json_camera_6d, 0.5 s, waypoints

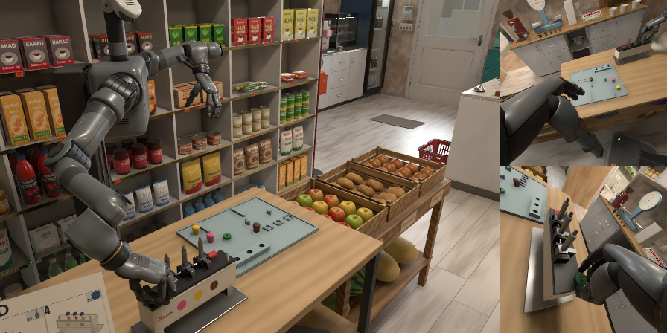R -215 296 888, 1 92 40, 99 -6 12, 21, tips 16 30 123, 26 74 125, 6 60 121, -13 40 62. L -192 -215 1499, -34 92 21, -80 -40 44, 96, tips 17 13 122, 29 -106 123, 6 -107 125, -18 -107 121. Base. Camera 1616, 0 -92 -40
{"right": {"position": [-0.215, 0.296, 0.888], "rotation": [-0.133, -0.399, 0.907, 0.991, -0.059, 0.119], "gripper": 0.021, "thumb": [0.016, 0.030, 0.123], "index": [0.026, 0.074, 0.125], "middle": [0.006, 0.060, 0.121], "ring": [-0.013, 0.040, 0.062]}, "left": {"position": [-0.192, -0.215, 1.499], "rotation": [-0.489, 0.017, -0.872, -0.803, -0.398, 0.443], "gripper": 0.096, "thumb": [0.017, 0.013, 0.122], "index": [0.029, -0.106, 0.123], "middle": [0.006, -0.107, 0.125], "ring": [-0.018, -0.107, 0.121]}, "base": [0.000, 0.000, 0.000]}

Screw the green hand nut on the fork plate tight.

{"right": {"position": [-0.215, 0.293, 0.889], "rotation": [-0.135, -0.393, 0.910, 0.991, -0.058, 0.122], "gripper": 0.003, "thumb": [0.019, 0.049, 0.116], "index": [0.025, 0.057, 0.121], "middle": [0.006, 0.058, 0.121], "ring": [-0.013, 0.040, 0.059]}, "left": {"position": [-0.193, -0.217, 1.502], "rotation": [-0.490, 0.014, -0.872, -0.803, -0.396, 0.445], "gripper": 0.096, "thumb": [0.017, 0.013, 0.122], "index": [0.029, -0.106, 0.123], "middle": [0.006, -0.107, 0.125], "ring": [-0.018, -0.107, 0.121]}, "base": [0.000, 0.000, 0.001]}
